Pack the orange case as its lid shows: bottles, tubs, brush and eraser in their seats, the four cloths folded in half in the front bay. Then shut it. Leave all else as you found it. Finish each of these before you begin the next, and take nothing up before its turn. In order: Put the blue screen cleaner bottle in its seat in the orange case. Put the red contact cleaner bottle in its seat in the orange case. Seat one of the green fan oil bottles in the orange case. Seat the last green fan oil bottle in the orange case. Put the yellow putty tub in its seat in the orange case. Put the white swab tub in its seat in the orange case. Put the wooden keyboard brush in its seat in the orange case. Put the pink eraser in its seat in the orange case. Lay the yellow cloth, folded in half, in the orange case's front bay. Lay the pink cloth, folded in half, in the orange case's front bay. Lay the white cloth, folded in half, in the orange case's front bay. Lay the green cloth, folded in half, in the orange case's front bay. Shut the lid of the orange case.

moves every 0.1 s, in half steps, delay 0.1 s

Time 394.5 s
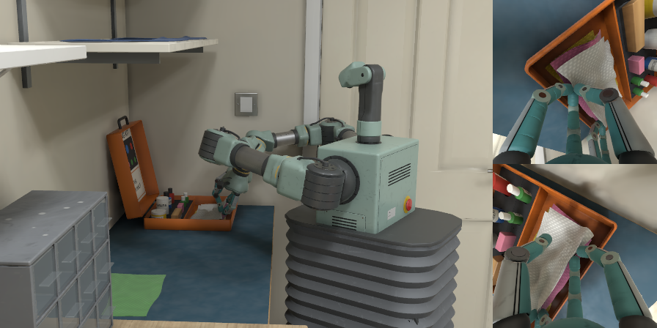C512 R485643791460588523590543495035t500448651i510506647m490506646e578583786 L482643753463591520408461506002t500507645i506493647m493493647e481575676

Rt500487497
hold
hold
Lt500508499i504501500m497502500
Lt500512501
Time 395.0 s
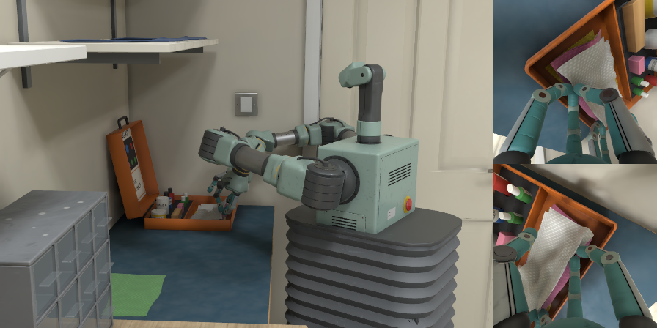C512 R485643791460588523590543495047t500430647i510506647m490506646e578583786 L482643753463591520408461506002t500507645i506493647m493493647e481575676

Lt500522507
Lt500522506
Lt500522504
Lt500520502
Lt500520500
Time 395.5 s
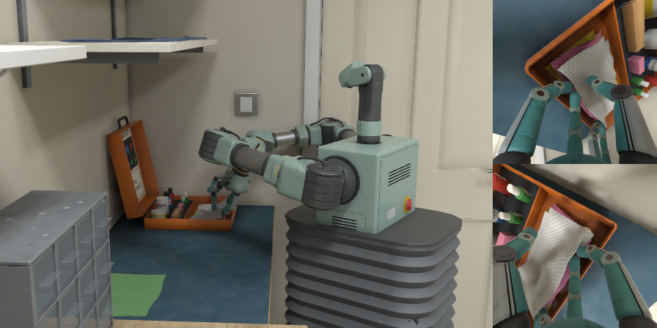C512 R485643791460588523590543495047t500429647i510506647m490506646e578583786 L482643753463591520408461506024t500537651i510494647m490495647e481575676

Lt500519499
Lt500516498
Lt500516497
Lt500514496
Lt500509497
